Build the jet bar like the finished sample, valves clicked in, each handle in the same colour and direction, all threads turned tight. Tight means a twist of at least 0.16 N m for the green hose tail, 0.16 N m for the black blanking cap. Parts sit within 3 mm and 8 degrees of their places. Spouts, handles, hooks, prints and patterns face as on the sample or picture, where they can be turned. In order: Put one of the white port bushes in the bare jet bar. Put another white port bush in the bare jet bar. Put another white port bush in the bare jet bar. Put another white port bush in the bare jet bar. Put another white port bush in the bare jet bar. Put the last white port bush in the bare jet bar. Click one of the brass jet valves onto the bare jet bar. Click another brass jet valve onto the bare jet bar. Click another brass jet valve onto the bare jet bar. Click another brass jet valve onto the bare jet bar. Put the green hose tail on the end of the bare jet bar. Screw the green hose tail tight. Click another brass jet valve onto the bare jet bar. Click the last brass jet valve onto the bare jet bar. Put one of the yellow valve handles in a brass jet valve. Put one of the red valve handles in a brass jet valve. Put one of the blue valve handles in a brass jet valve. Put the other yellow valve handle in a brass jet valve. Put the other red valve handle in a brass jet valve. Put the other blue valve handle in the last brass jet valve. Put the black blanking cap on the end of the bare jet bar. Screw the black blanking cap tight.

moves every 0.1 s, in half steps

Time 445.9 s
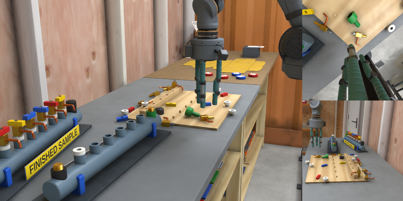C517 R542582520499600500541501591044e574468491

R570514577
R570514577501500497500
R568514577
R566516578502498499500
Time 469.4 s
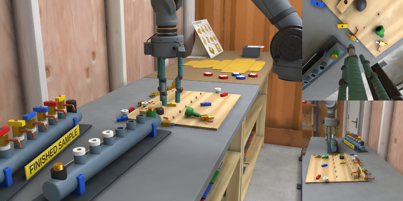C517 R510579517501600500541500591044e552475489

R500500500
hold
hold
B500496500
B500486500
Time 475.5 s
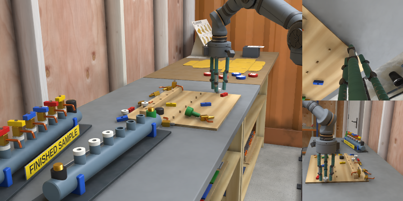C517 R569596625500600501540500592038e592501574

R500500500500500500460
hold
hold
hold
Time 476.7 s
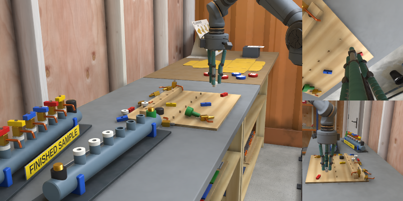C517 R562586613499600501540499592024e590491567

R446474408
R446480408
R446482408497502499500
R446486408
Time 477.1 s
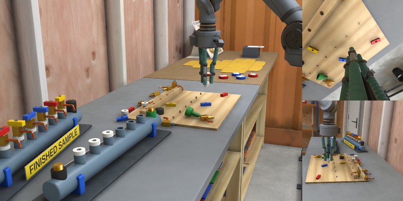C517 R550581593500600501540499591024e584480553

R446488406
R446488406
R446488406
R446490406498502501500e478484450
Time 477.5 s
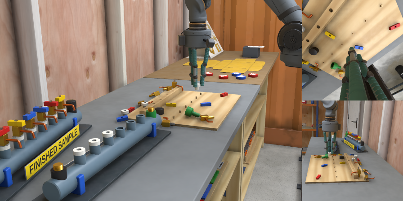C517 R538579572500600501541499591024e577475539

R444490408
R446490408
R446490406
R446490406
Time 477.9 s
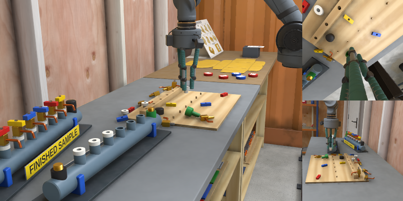C517 R526576551500600501541499591024e572472528

R446488408500502500500
R446490408
R444490407
R444490407498500501500
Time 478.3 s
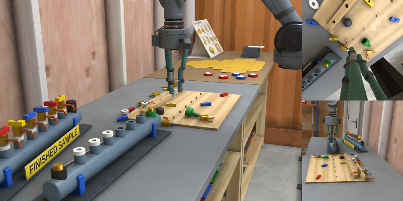C517 R514574530500600501542499591024e565472516

R446490406
R446490408
R446490408
R444490407500502500500
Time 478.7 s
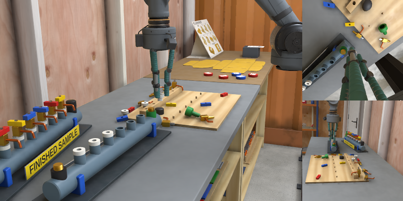C517 R503572510500600501542499591024e557473504

R444490407
R444492407
R446494406499500503500
R446498408
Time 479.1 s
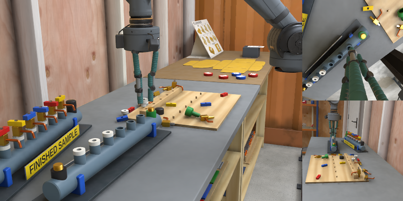C517 R490570489500600501543499590024e548478492

R446502408
R444512408498502501500
R448522414
R460522433
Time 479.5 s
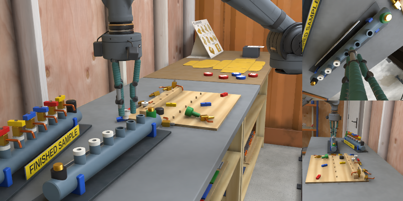C517 R479573469501600500544499590024e537487479

R474514456
R485506479
R494502494
hold
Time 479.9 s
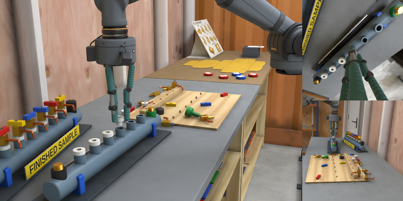C517 R477575465500600500544500590024e534491475

hold
hold
hold
R503512501
R503524501502500499500
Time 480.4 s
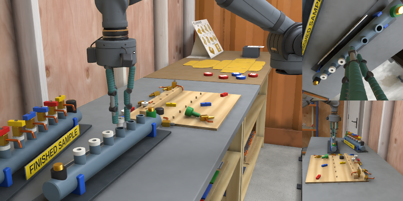C517 R477576465500600500544500590024e534491475

R500526500
R499524498
R499532498
R499540498
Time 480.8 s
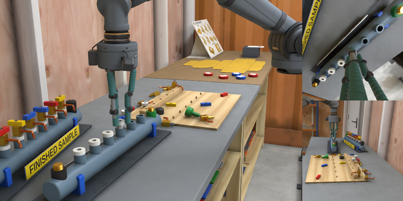C517 R477577465498600501544500590024e534491475

R500546500
R500550500
hold
hold
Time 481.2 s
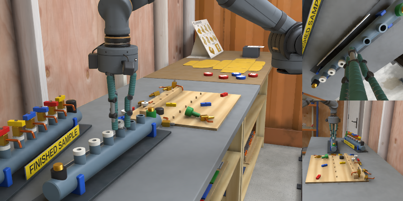C517 R476581464498600501543500590026e534491474

hold
R505526509
hold
R502518508
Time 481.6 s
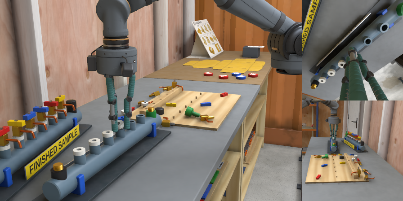C517 R476581464499600500543500590025e533492474

R501512504
R501504502
R500498500
hold
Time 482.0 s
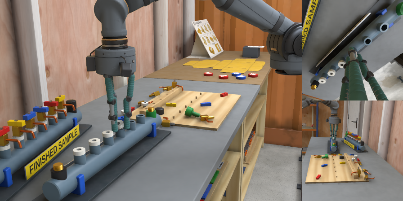C517 R476581464500600501544499590025e533493474

hold
R504478499498500501500
R513462496497500503500
R547468490494500506500e549448522
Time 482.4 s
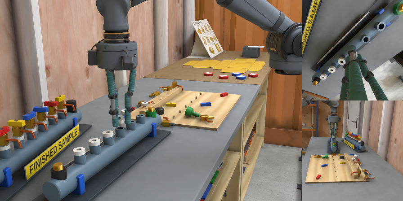C517 R478576463498600499544502590025e535490475

R577498484488500508500
R582534487484500509500
R574558489484500509500
R563574489486500509500
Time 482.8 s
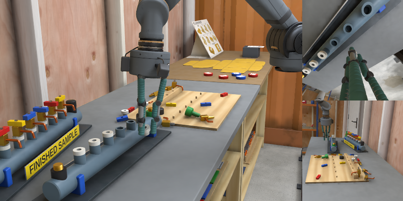C517 R495585460490599489543514589025e549479481

R554574492488500508500
R537560497489500505500
R521540500493500504500
R510520499
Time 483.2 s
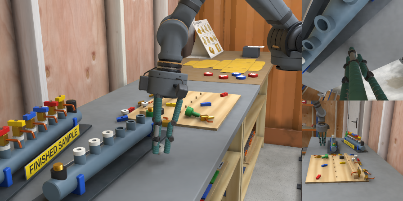C517 R503596459486597482542522588025e550480484

R504506499
hold
hold
hold
R499508498
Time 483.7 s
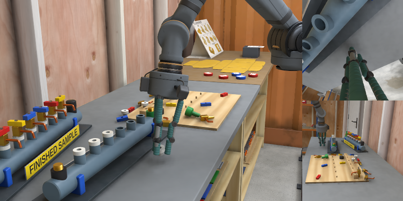C517 R503597459486597482542522588025e550480484

R499516498
R500518500
R501514502498500501511
hold
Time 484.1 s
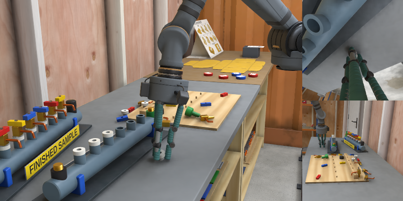C517 R503600459486597482542522588027e549482484

R500502500
hold
hold
hold
R500498500507500496500
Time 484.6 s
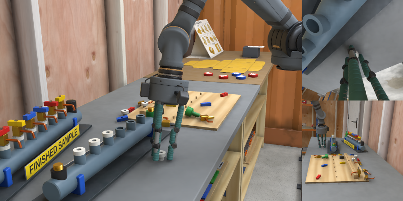C517 R503600459486597482542523588036e548482484

R500496500513498490500
R500494500519496486500
R502492506522494485500
R500492506519496488500
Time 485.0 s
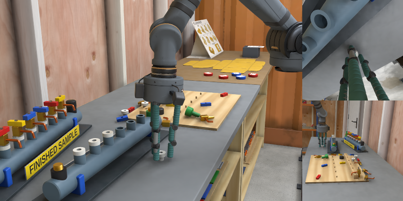C517 R503599460496600494541507591036e545482477

R499494504512498492500
R501498502507498496500
hold
hold
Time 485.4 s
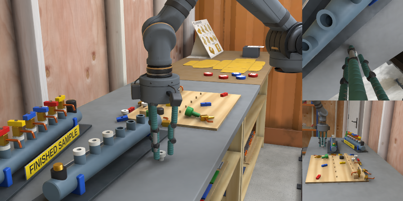C517 R503598460500600500540500592036e544483474

R500500500500500500464
hold
hold
hold
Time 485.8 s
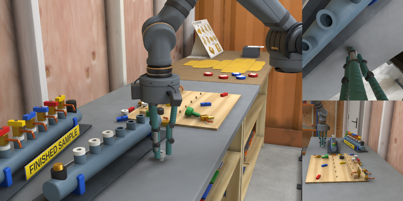C517 R503598460500600500540500592025e544483474

hold
hold
hold
hold
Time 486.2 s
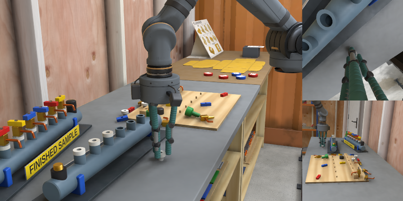C517 R503598460500600500540500592024e544483474

hold
hold
R500478500
R498452501
R492428502500502500500
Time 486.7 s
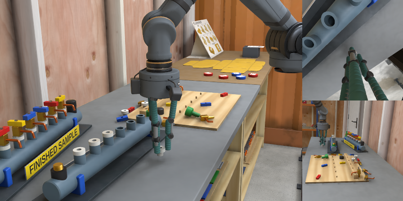C517 R503593460499600500540500592024e546481475

R480416504
R454424508499504498500
R428440512
R411462515502504499500
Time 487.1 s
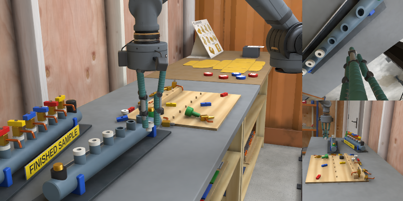C517 R494576462500600499542501591024e546479477

R409480516
R427498514501502502500
R450508509
R474506504
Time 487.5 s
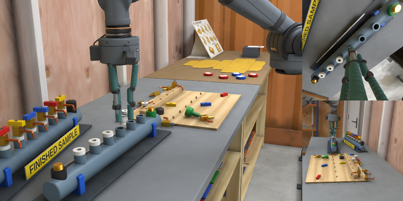C517 R478575465500600500544500590024e535490475

R490502501
hold
hold
hold
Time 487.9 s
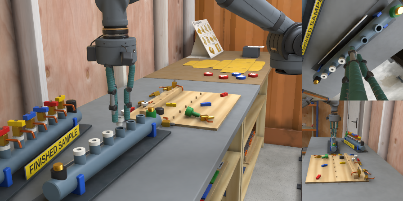C517 R477575465499600500544500590024e534491475

R500510500
R500518500
R500520500502500499500
R500514500
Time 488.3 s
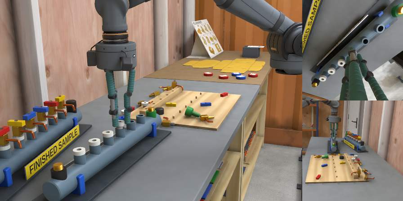C517 R477578465500600501544499590024e534492475

R500508500500500500500
hold
hold
R500516500
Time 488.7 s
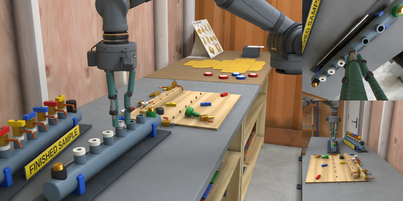C517 R477578465500600500544500590024e534492475

R500522500
R501526502
R499530503
R499532503
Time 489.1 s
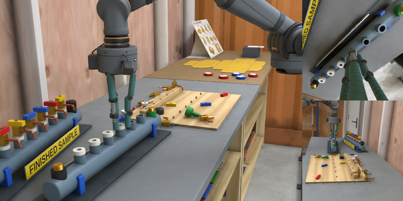C517 R477580465499600500544500590024e533492475

R499530503
hold
R499530503
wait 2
R499522503
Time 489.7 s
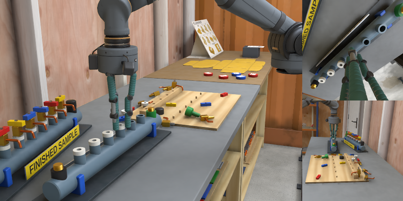C517 R477580465498600500544500590024e533492475

R500514500
R500506500
R500500500
R500498500
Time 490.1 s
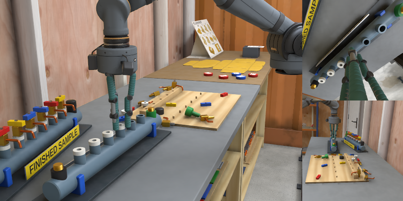C517 R477580465499600500544500590024e534492475

hold
hold
R500498500500500500512
hold
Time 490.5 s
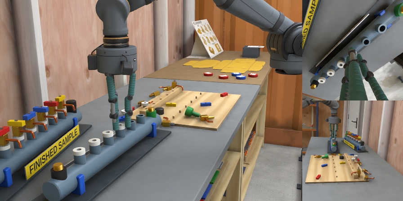C517 R477580465500600500544500590028e534492475

hold
hold
hold
hold
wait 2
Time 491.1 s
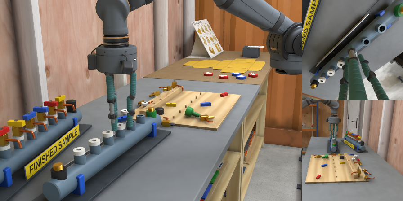C517 R477580465500600500544500590036e534492475

R500480508502498499500
R503462522503498501514
R508460554503496503500
R515468588504494505500
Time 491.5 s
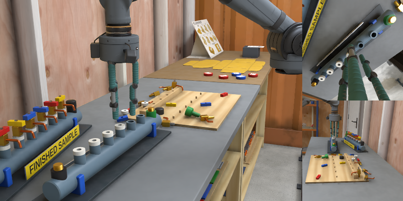C517 R478573473498600503541499591047e536488478

R513478603504494505500
R516488604506494505500
R515498602506494505500
R515504602506494505500
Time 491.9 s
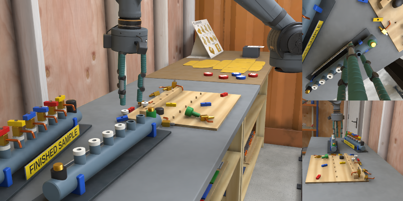C517 R481571496493600506537497593050e543482491

R516510604508494504500
R515516602508494504500
R513518601506494505500
R515520602506494505500
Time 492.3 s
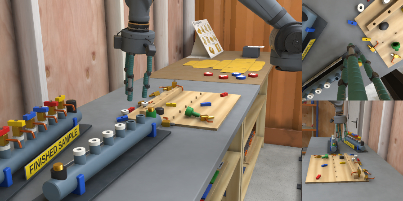C517 R484574519489599510532494594050e547481503

R515522602506494505500
R513522603506494505500
R515522602506494505500
R514520600506494505500
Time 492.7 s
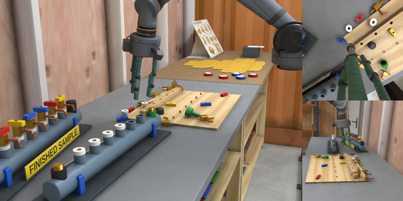C517 R487579541486598513528491596050e549482515

R514520600508494506500
R513520603508494506500
R514522600506494505500
R513522596506494505500
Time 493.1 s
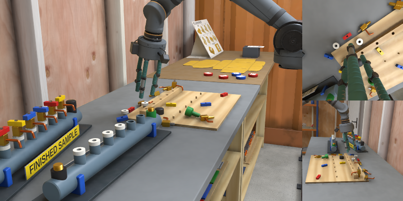C517 R490584564482597517524488596050e552486527

R511520574506494505500
R506514546
R501506523
R500502506503500501500
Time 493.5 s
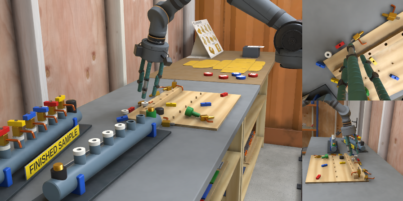C517 R491586573480596518522487597050e553489534

hold
hold
hold
R500502500
R500502500
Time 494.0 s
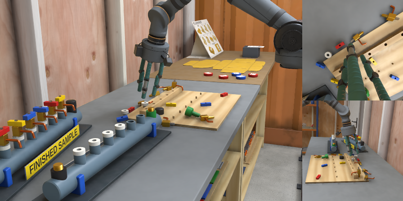C517 R491586573479596519522486597050e553489534

R494510502
R487520506500498500500
R485528507
R490530507
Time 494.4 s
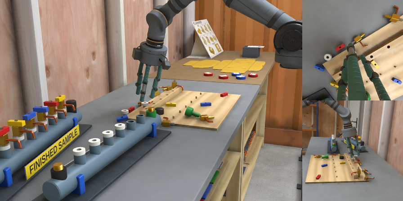C517 R489590574479596518521486597050e551493535

R494526506
R495520504
R496512501
hold
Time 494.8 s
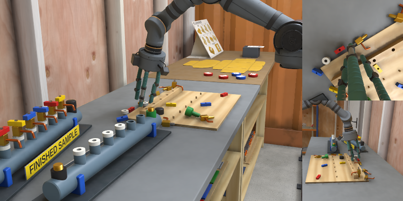C517 R488595575479596518521486597050e549496536

hold
R500498500500500500460
R500500500500500500460
R500500500500500500460
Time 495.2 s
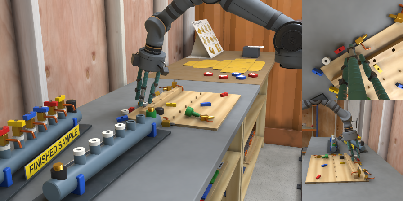C517 R488595575479596519521486597039e549496536

R500500500500500500460
R500500500500500500465
hold
hold
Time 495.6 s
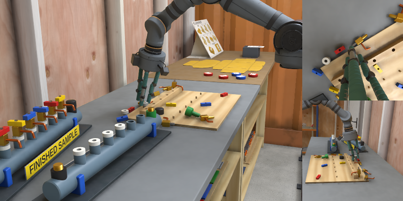C517 R488595575479596519521486597032e549496536

hold
hold
hold
R499476498
R500448494
